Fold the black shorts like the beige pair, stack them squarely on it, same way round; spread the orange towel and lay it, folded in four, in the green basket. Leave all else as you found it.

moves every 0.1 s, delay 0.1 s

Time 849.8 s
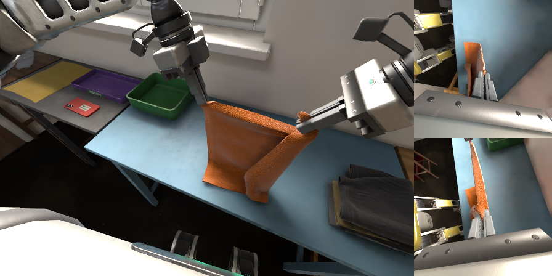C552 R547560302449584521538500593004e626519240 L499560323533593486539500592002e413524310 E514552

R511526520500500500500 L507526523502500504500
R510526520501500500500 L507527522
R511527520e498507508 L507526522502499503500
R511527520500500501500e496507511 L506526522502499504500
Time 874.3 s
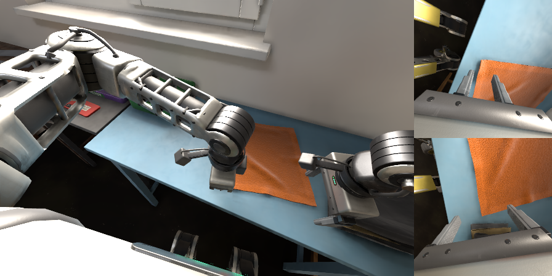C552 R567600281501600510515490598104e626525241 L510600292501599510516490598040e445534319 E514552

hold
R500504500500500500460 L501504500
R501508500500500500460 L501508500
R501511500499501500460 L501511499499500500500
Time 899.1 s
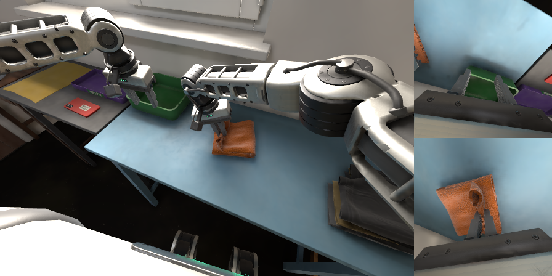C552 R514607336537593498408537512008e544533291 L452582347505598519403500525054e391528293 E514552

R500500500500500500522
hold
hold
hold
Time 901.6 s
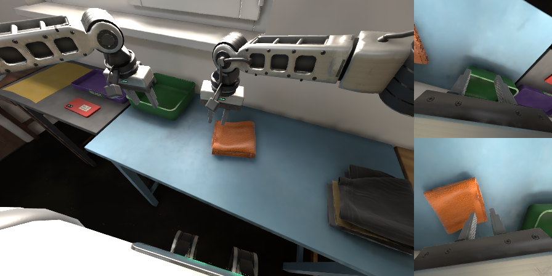C552 R509591337490599507402489514030e569524291 L452582347505598519403500525054e391528293 E514552

R520488495501504501500
R521490495501504501500
R521492494501503501500
R521494494501503502500
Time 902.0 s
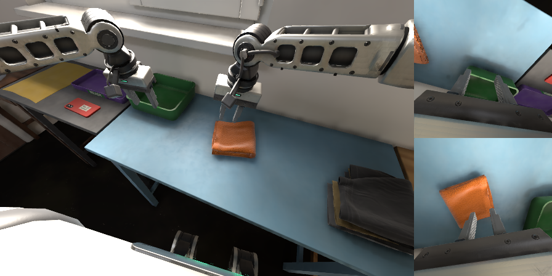C552 R517586335489599509403487519030e580521288 L452582347505598519403500525054e391527293 E514552

R521496494501503501500
R519498495500502501500
R511499497500501500500
hold
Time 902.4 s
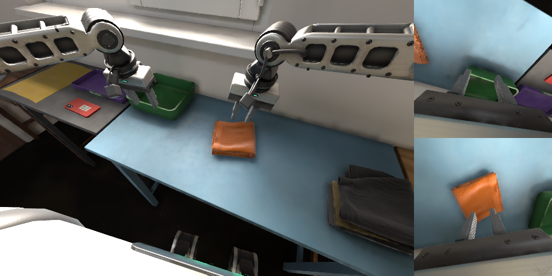C552 R525584333487599511404485522030e589519284 L452582347505598519403500525054e391528293 E514552

hold
R508498495500501500500 L508500498500499501500
R516496491500502500500 L517500497
R522494488501502500500 L523500496
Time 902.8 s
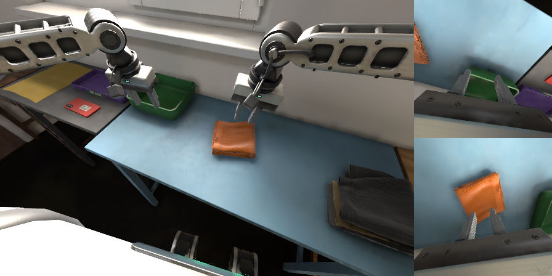C552 R528584331488599511404485523030e591519283 L454582346504598519403500524054e392527294 E514552

R522493486501503500500 L524500495500499501500
R524492484500503500500 L526501494500499502500
R526493483500503500500 L529501494500499502500
R527492482500503500500 L531501494501499502500
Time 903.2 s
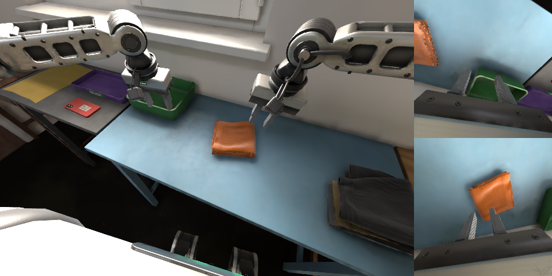C552 R538581325488598513405485527030e600517276 L465582344502598519403497523054e398528300 E514552

R528492480500504499500e524493475 L533501494501499502500
R529491478501504499500e524493472 L534502494500499502500e529498520
R529491477501504500500e524496470 L535503494500499502500e532497517
R530491477500504500500e523497468 L537503493500499502500e534498517
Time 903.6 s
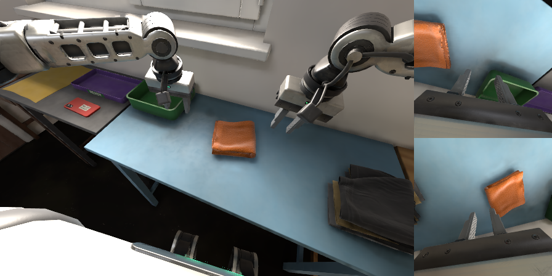C552 R550577316489598515406485532030e611515266 L479583342498598520402494521054e409527308 E514552

R530492476500504499500 L538503493500499502500
R530492476500504499500 L539503493500499502500
R529492475501504500500 L539503493501499502500
R528492475501505500500 L539505494501499502500
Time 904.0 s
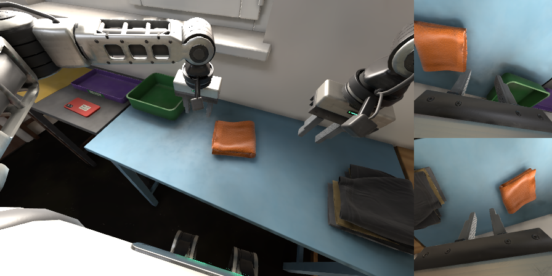C552 R564573305491598517409485538030e623515247 L497584339494598520402490519054e429527317 E514552

R527492474500505499500 L538506494500499502500
R525492474500505499500 L537508494500498501500e540502505
R524493474500505500500 L536509494500498501500e539501503
R522494473500505500500 L535510494500499502500
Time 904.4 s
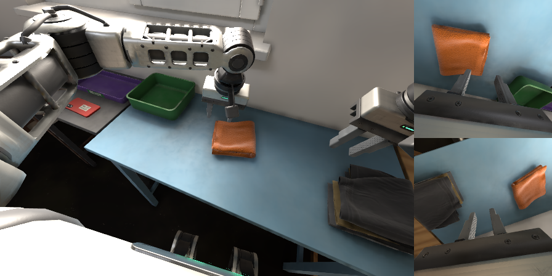C552 R574570295492598518411485544030e627517235 L511587337492598520402488517054e442528319 E514552

R521494474500505499500 L534510495
R519494476500505499500 L532510496501499501500
R517495477500505499500 L530510496501499501500
R515496478500504500500 L528510495500499502500
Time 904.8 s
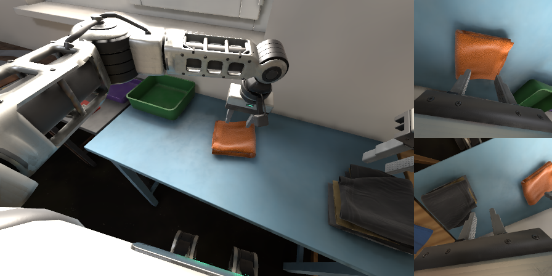C552 R583567285494598519415485550030e630521219 L526591335489597520402486516054e458530318 E514552

R513496479500503500500 L525510496
R511496481501503500500 L522509497500499501500
R510497484500503499500 L519508498
R506498491 L512505499
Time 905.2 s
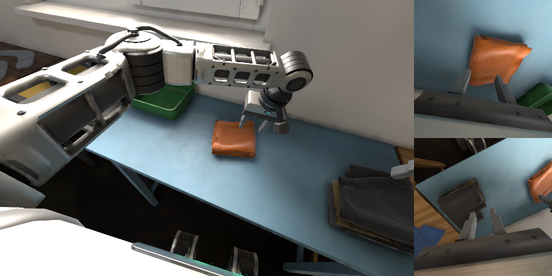C552 R588565276495598521418485554030e629526206 L536595333486597519402483514054e471533315 E514552

R502500497 L504501500501500500500
R500500500500500500500 L500500500
hold
R500500500
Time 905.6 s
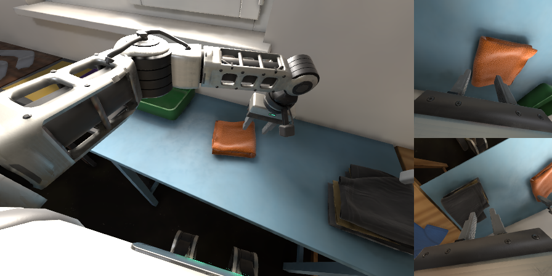C552 R589565274496598520418485555030e628527203 L538596333486597520402483514054e475534314 E514552

L501503500
L501507500
L502511499
L502512498
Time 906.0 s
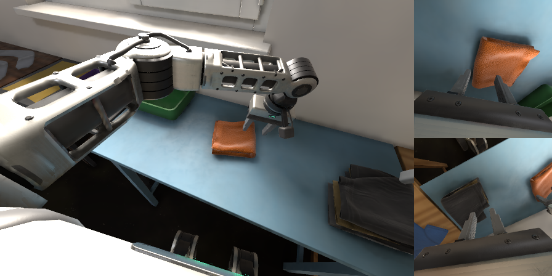C552 R589565274496598520418485555030e628527203 L538598333486597520402483514054e475535313 E514552

L502513498
L501513500e503505498
L501514500e503504498
L501514499
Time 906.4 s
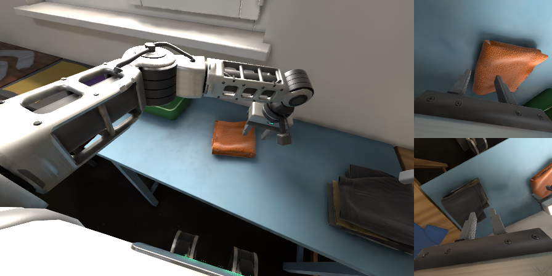C552 R589565274496598520418485555030e628528203 L539604333486597520402483514054e476538312 E514552

L501514499
L500512500
L500511500
L500509500
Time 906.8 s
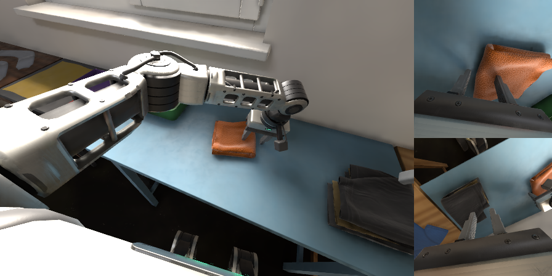C552 R589565274496598520418485555030e628527203 L539609332486597520402483514054e477541312 E514552

L500505500
hold
L500502500
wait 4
L497502501500500501494
L494502501500500503500
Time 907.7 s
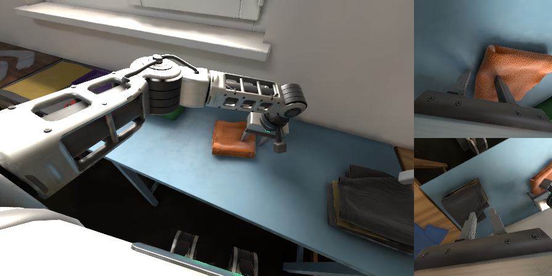C552 R589565274496598520418485555030e628527203 L539611332486597521403483514054e478542311 E514552

L491502501500500506500
L491502501501500509494
L490503502501500510500
L491503502501500509494
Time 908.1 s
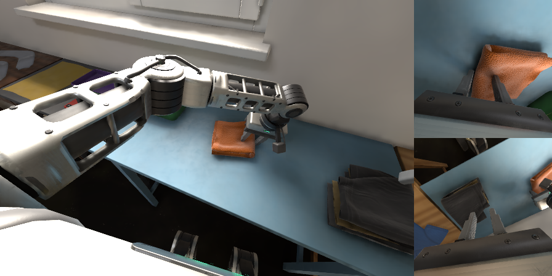C552 R589565274496598520418485555030e628527203 L537611333479595521404476514042e480542310 E514552

L490504502501500508500
L492504502501500506494
hold
L496504501500500503494
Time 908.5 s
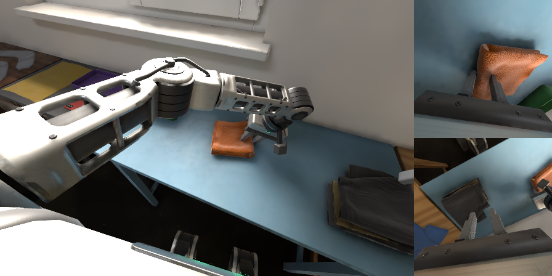C552 R589565274496598520418485555030e628527204 L536610333471593523407467514031e483542309 E514552

hold
L497503501500500501494
hold
L498502501500500501494
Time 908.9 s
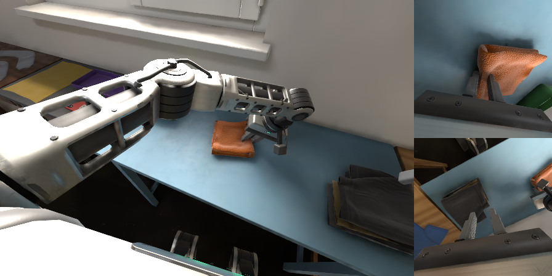C552 R589565274496598520418485555030e628527203 L535611333469592523407465514021e483542308 E514552

hold
L499503500500499500494
hold
L499503500500500500495
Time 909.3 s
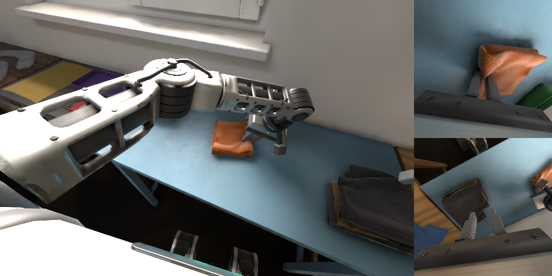C552 R589565274496598520418485555030e628527203 L535611333468592523407465513014e484542308 E514552

hold
hold
L498503500499500500494
L498502500499500500494
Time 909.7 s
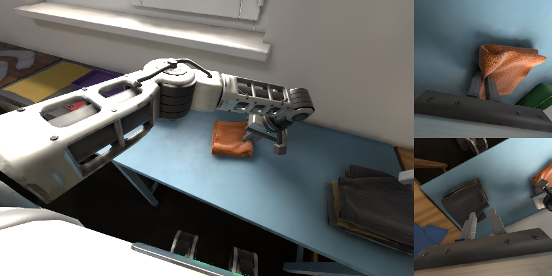C552 R589565274496598520418485555030e628527203 L535611333468592523407465513012e484542308 E514552

L497499500499500501495
L496493500500500502495
L495488500500500503495
L494484501500500503500
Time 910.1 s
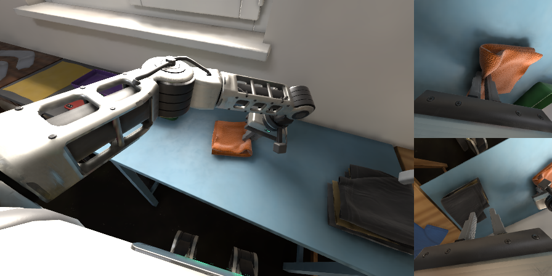C552 R589565274496598520418485555030e628527203 L534609333467592523408464514009e483541309 E514552

L493481501500499503500e498486503
L493480500501499503500
L491480500501500503500
L490480501500500503500
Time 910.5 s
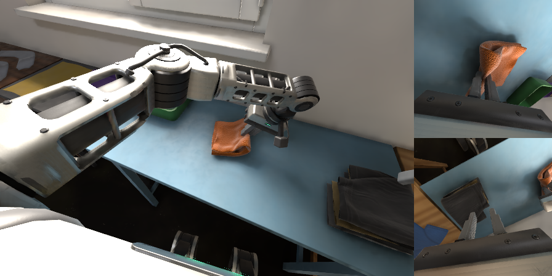C552 R589566274496598520418485555030e628528203 L531602333464590523409460513009e482536310 E514552

L489479502500500503500
L489478503500500503500
L488479505501501503500
L487479508
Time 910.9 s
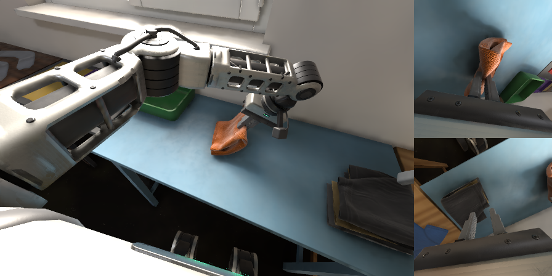C552 R589566274496598520418485555030e628528203 L527593334461589524410458513009e478532312 E514552

L487479510500501502500
L487479513500502502500e490480503
L486481514501502502500e490476502
L485482515501502502500e488481502
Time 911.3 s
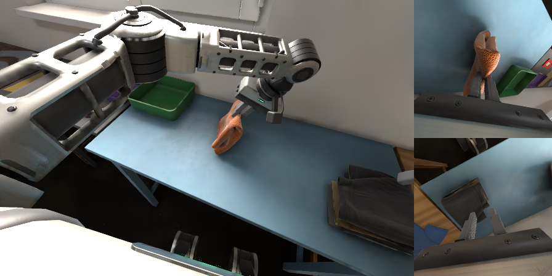C552 R589566274496598520418485555030e628528203 L522584338460588525412456515009e473525314 E514552

L485484514500502502500e486487502
L484486514500502502500
L484488514501503502500
L484489514501503501500
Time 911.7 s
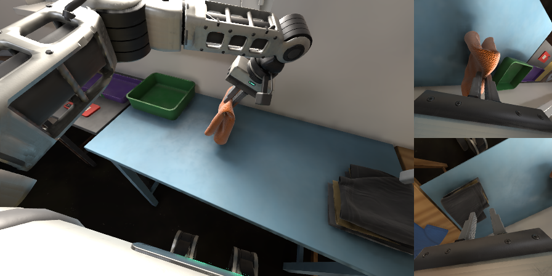C552 R589565274496598520418485555030e628527203 L515576344459587527413454517009e467518315 E514552

L483490513501503501500
L483491512
L484492512500502502500
L484493512500503502500
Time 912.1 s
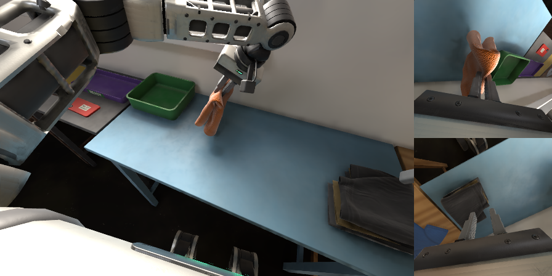C552 R589565274496598520418485555030e628527203 L508572350460587530414453520009e460515317 E514552

L485494511
L485495510500502501500
L486496509500502501500
L488497508501502500500
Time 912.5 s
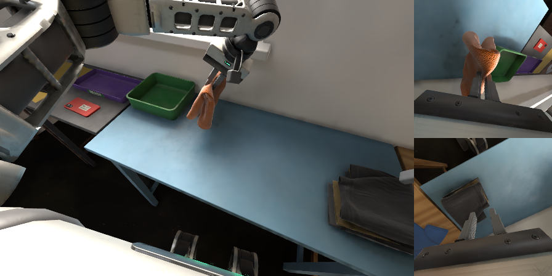C552 R589565274496598520418485555030e628527203 L501569355459586531415452523009e455514317 E514552

L493498505
L497499502500501501500
hold
hold
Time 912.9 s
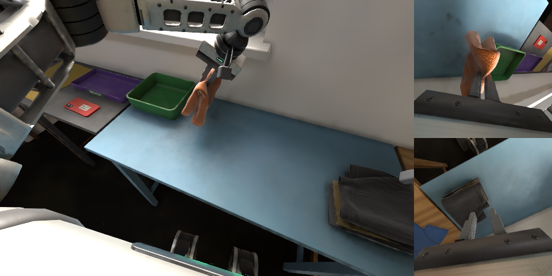C552 R589565274496598520418485555030e628527203 L498568357460586532416452524009e451514317 E514552

hold
hold
hold
hold
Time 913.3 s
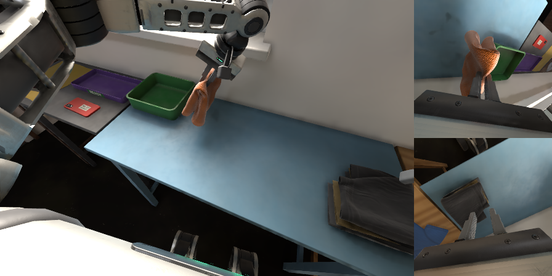C552 R589565274496598520418485555030e628527203 L498568357460586532416452524009e452514317 E514552

hold
hold
hold
hold
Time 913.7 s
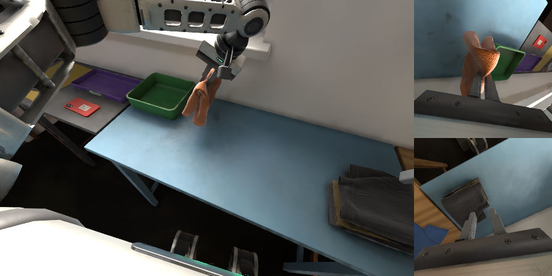C552 R589565274496598520418485555030e628527203 L498568357460586532416452524009e452514317 E514552

hold
hold
hold
hold
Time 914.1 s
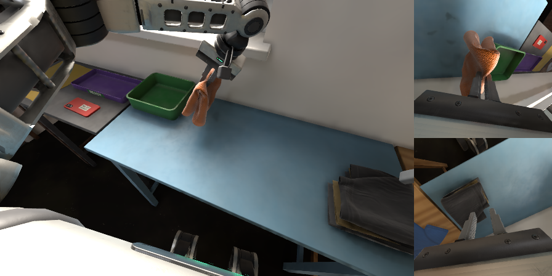C552 R589565274496598520418485555030e628527203 L498568357460586532416452524009e452514317 E514552

hold
hold
hold
hold
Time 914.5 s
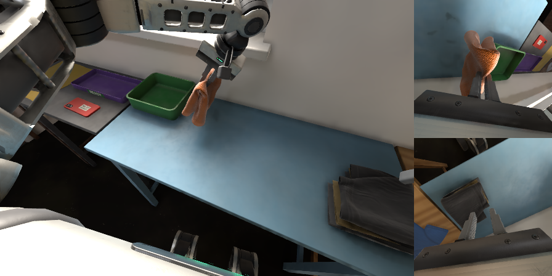C552 R589565274496598520418485555030e628527203 L498568357460586532416452524009e452514317 E514552

hold
L495497506500502500500
L489494512501503500500e489493499
L484492516502503500500
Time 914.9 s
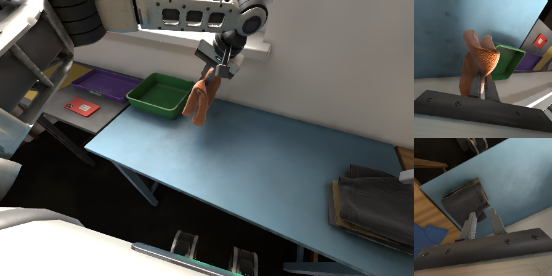C552 R589565274496598520418485555030e628527203 L496568358461586533416452525009e451514317 E514552

L483492517502503500500
L481493519502504500500
L479493520502504500500
L477495519502504500500
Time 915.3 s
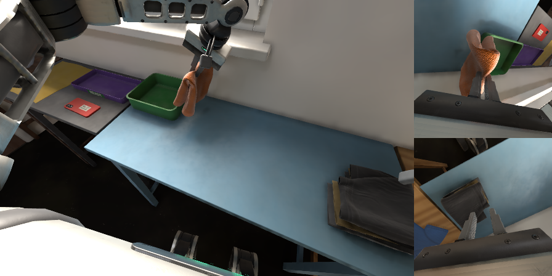C552 R589565274496598520418485555030e628527203 L489565366463585537417452527009e444512317 E514552

L476497520502504500500
L473498520502504500500
L472499521502504500500
L471499521502504501500e481499496
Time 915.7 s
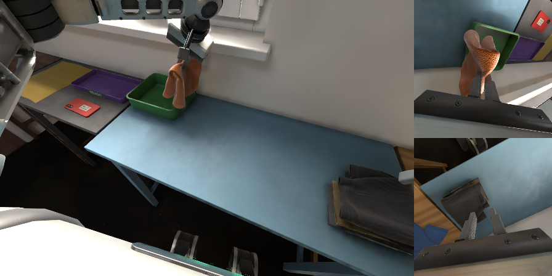C552 R589565274496598520418485555030e628527203 L478564374465584541418452530009e436512316 E514552

L470499521501503501500e482498495
L470499520501503500500
L469499520501503500500
L468500519501503501500
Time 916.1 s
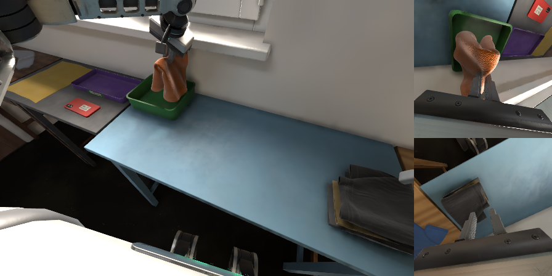C552 R589565274496598520418485555030e628527203 L465563383467584544419451532009e428512314 E514552

L468501518501502501500
L468505516501501502500
L468507515
L472509513
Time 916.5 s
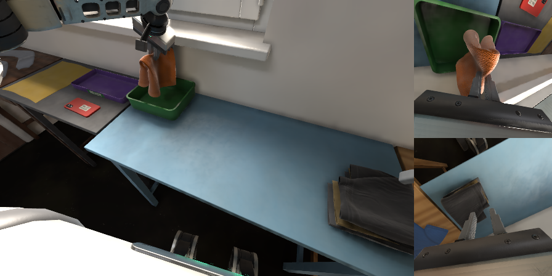C552 R589565274496598520418485555030e628527203 L451565391467582546421449533009e421514313 E514552

L477510511501501501500e493503498
L483513508500500502500
L487516506
L491520504
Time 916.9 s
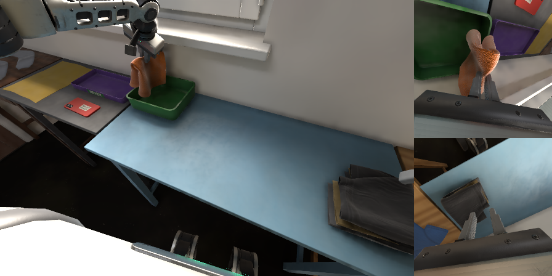C552 R589565274496598520418485555030e628527203 L441570395465582545421448533009e418517312 E514552

L493520503500500502500
L496513501
hold
hold
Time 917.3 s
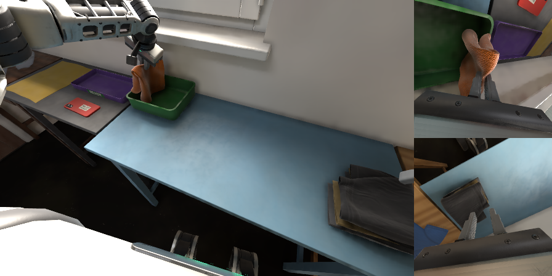C552 R589565274496598520418485555030e628527203 L439576396464582545422447533009e418520312 E514552

hold
hold
hold
hold
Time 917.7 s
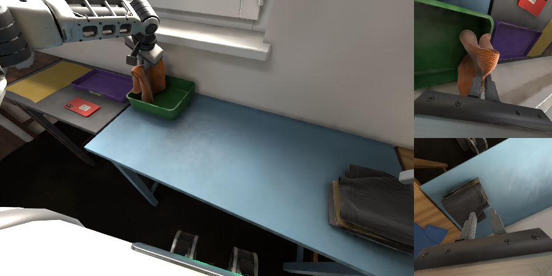C552 R589565274496598520418485555030e628527203 L439576396464582545422447533009e418520312 E514552

hold
hold
hold
hold
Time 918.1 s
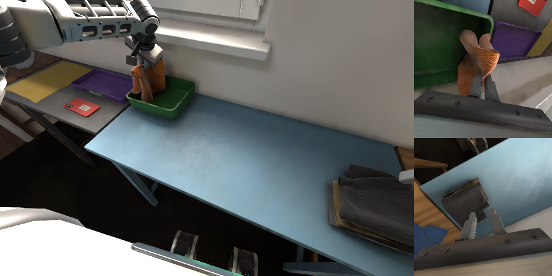C552 R589565274496598520418485555030e628527203 L439576396464582545422447533009e418520312 E514552

hold
hold
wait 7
L498502501500500502500
L497504502501500504500
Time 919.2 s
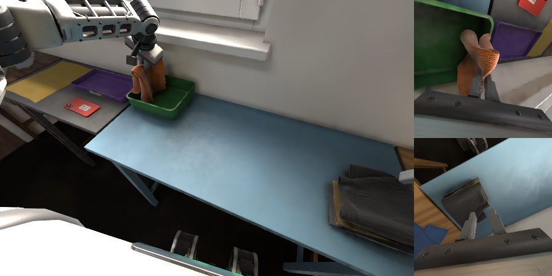C552 R589565274496598520418485555030e628527203 L439576396464582545422447533009e418520313 E514552

L496506503502500506500
L495507503502500507500
L494507503502500507500
L493508503503500507500
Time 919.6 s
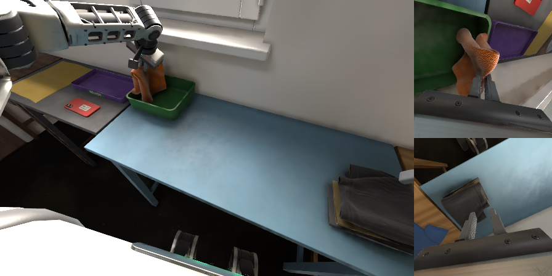C552 R589565274496598520418485555030e628527203 L437579397457578547426441531009e420522314 E514552

L494507503503500506500
L496506502502500505500
L501504500
L506503497500500502500
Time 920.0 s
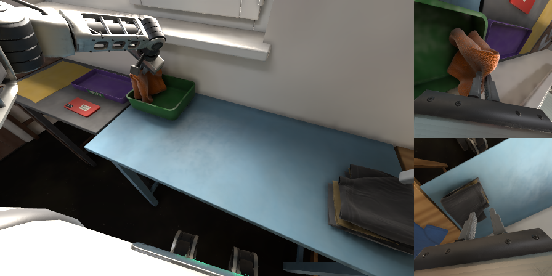C552 R589565274496598520418485555030e628527203 L435581398452573549430435529009e421523314 E514552

L509503496
L510503495
L511504495
L513504495499500500500
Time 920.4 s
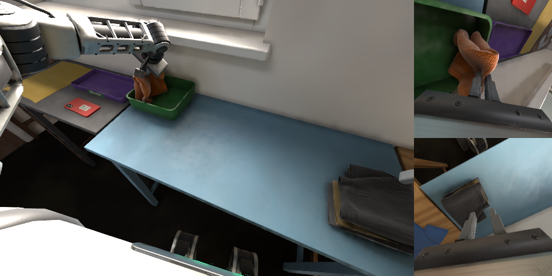C552 R589565274496598520418485555030e628527203 L438583396451573549431434529009e423524315 E514552

L513505495499499500500e510498503
L513505495499499500500
L514506495499500499500
L515508494498500498500
